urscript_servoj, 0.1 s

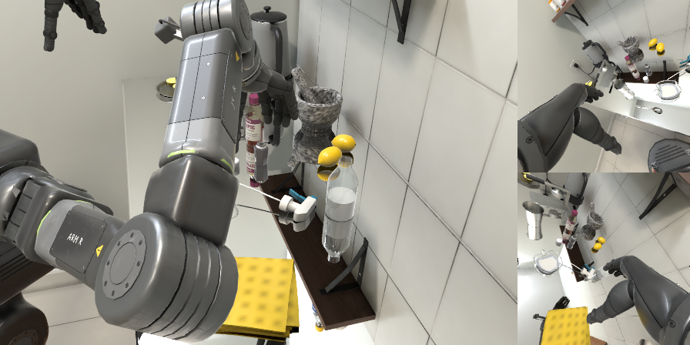R joints 50 116 -4 119 114 -81 27, 301 -397 265, 1 2 -100, 100 -4 1, 95, tips 15 -8 124, 21 101 125, 4 103 125, -12 103 122, -28 102 104. L joints 153 15 -81 97 112 -101 86, 299 -23 361, 0 0 -100, -100 0 0, 96, tips 15 12 123, 21 -106 124, 4 -106 125, -13 -107 122, -28 -104 102. Torso joints 238. Camera -260 -733 622, 72 42 -55, 50 -86 0
servoj([0.8765, 2.0274, -0.0742, 2.0807, 1.9944, -1.4171, 0.4783]) # right
rq_move(2) # right
set_thumb([0.015, -0.008, 0.124]) # right
set_index([0.021, 0.101, 0.125]) # right
set_middle([0.004, 0.103, 0.125]) # right
set_ring([-0.012, 0.103, 0.122]) # right
set_little([-0.028, 0.102, 0.104]) # right
servoj([2.6701, 0.2572, -1.4090, 1.6899, 1.9569, -1.7691, 1.5005]) # left
rq_move(0) # left
set_thumb([0.015, 0.012, 0.123]) # left
set_index([0.021, -0.106, 0.124]) # left
set_middle([0.004, -0.106, 0.125]) # left
set_ring([-0.013, -0.107, 0.122]) # left
set_little([-0.028, -0.104, 0.102]) # left
set_torso([0.238])

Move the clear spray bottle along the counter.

servoj([0.9123, 2.0194, -0.2025, 2.1101, 1.8774, -1.3131, 0.6661]) # right
rq_move(18) # right
set_thumb([0.015, -0.004, 0.124]) # right
set_index([0.021, 0.097, 0.125]) # right
set_middle([0.004, 0.098, 0.125]) # right
set_ring([-0.012, 0.098, 0.122]) # right
set_little([-0.028, 0.098, 0.106]) # right
servoj([2.6697, 0.2554, -1.4097, 1.6853, 1.9556, -1.7698, 1.4977]) # left
